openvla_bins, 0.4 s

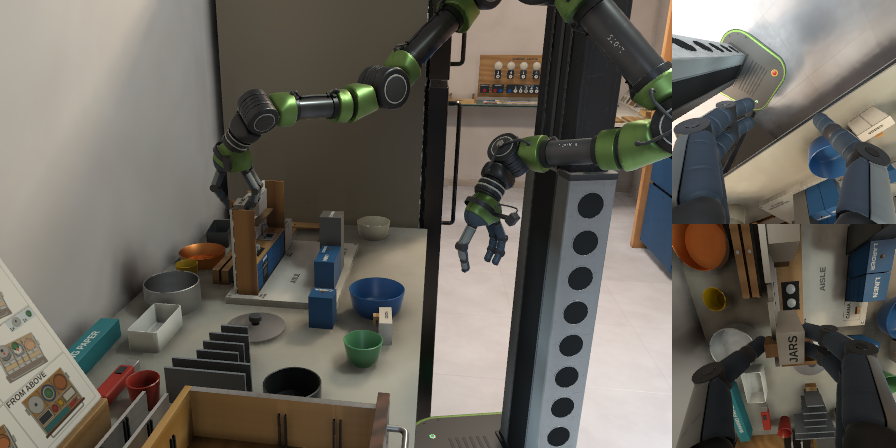R -229 -48 1394, 4 89 46, 99 3 -15, 34, tips 0 -26 145, 12 26 146, -12 26 147. L 312 80 1289, 0 95 32, -82 19 -54, 65, tips 0 42 145, 12 -40 146, -12 -41 147. Base. Camera 640, 0 -95 -32

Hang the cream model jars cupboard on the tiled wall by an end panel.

128 130 126 123 128 129 40 128 128 128 128 128 128 128 128 128 128 128 128 128 128 128 131 128 128 128 128 128 128 128 128 128 128 128 128
